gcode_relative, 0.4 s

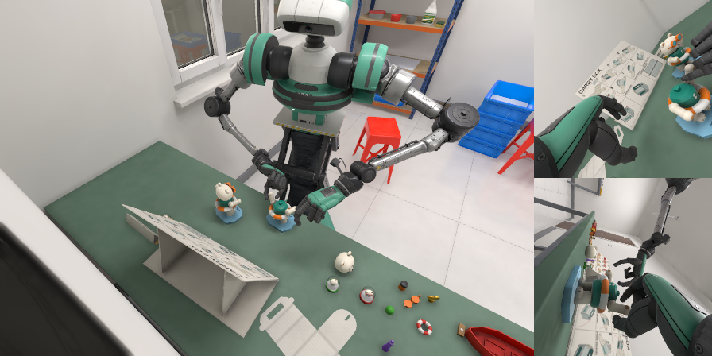R 388 -10 921, 96 15 -22, -4 90 44, 16, tips 15 25 124, 15 68 126, 7 44 66, -10 42 59, -21 40 54. L 475 151 963, 35 -17 -92, -62 69 -36, 60, tips 15 -9 124, 24 -84 125, 6 -84 125, -10 -40 66, -21 -39 60. Base. Camera 983 248 1619, -66 -31 -68, -40 92 -2

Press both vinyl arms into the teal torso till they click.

T1 G91 G1 X-8.3 Y-1.2 Z6.1 A0.0 B0.0 C0.0 S15.7
T1 M100 (thumb) -0.1 1.0 0.0
T1 M100 (index) 0.3 -1.2 -0.9
T1 M100 (middle) -0.9 -0.2 3.1
T1 M100 (ring) 0.1 -0.6 3.6
T1 M100 (little) -0.2 -0.1 1.0
